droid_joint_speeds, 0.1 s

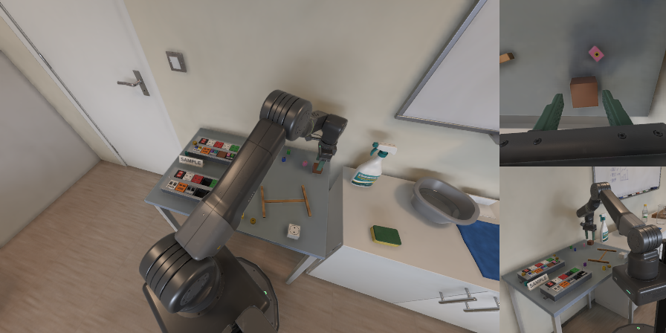R joints 83 71 42 0 67 63, 83 -707 60, 0 0 -100, 57 -82 0, 56. Torso joints 480. Base. Head -43 50. Camera -115 -57 737, 47 -44 -77, -69 -73 0

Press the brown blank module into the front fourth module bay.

[0.01, 0.03, -0.08, 0.01, 0.07, -0.01, 0.49, 0.000, 0.000, 0.000, 0.00, 0.00, 0.00]
